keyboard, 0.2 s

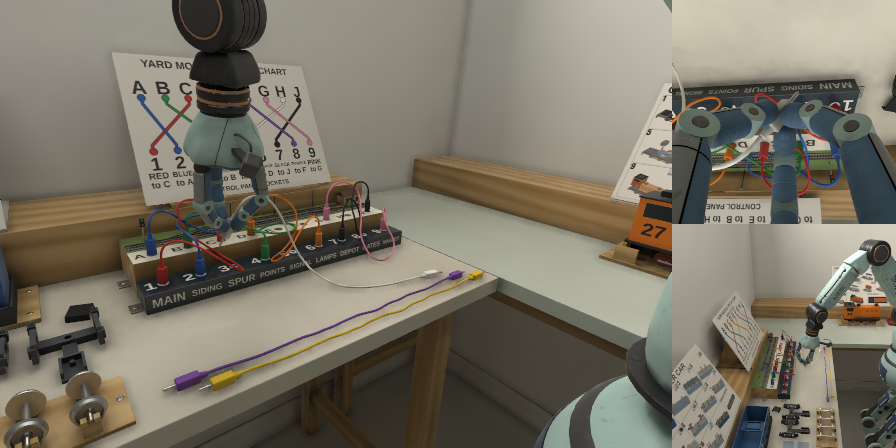R -143 176 506, -8 98 18, -100 -7 -5, 6, tips 0 -14 145, 6 2 145, -11 7 146. Base. Camera 326, 1 33 94, 100 -4 0

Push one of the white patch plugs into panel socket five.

> d19 w38 i6 q3 l3 x6 thumb 0 1 -1 index -2 0 -1 middle 1 -1 -1
